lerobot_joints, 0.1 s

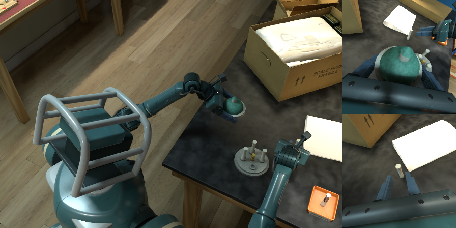R joints 56 22 -36 68 -141 54 7, 736 -186 89, 78 24 -58, 29 -96 -1, 32. L joints 55 16 -30 85 -127 73 -11, 639 57 158, 55 -58 -59, -72 -69 1, 98. Torso joints 260. Base. Camera -120 -484 1141, 42 52 -75, 77 -64 0
{"right_j1.pos": 56.3, "right_j2.pos": 22.2, "right_j3.pos": -36.0, "right_j4.pos": 68.2, "right_j5.pos": -141.3, "right_j6.pos": 54.1, "right_j7.pos": 6.5, "right_grip.pos": 29, "left_j1.pos": 55.2, "left_j2.pos": 16.2, "left_j3.pos": -29.5, "left_j4.pos": 85.0, "left_j5.pos": -127.0, "left_j6.pos": 73.3, "left_j7.pos": -10.6, "left_grip.pos": 89, "t1.pos": 259.8, "forward.pos": 0.0, "left.pos": 0.0, "turn_left.pos": 0.0}

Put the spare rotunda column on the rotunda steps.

{"right_j1.pos": 57.2, "right_j2.pos": 20.7, "right_j3.pos": -36.4, "right_j4.pos": 64.3, "right_j5.pos": -141.2, "right_j6.pos": 51.9, "right_j7.pos": 5.2, "right_grip.pos": 29, "left_j1.pos": 55.2, "left_j2.pos": 16.2, "left_j3.pos": -29.5, "left_j4.pos": 85.1, "left_j5.pos": -126.9, "left_j6.pos": 73.3, "left_j7.pos": -10.6, "left_grip.pos": 80, "t1.pos": 259.8, "forward.pos": 0.0, "left.pos": -0.1, "turn_left.pos": 0.0}
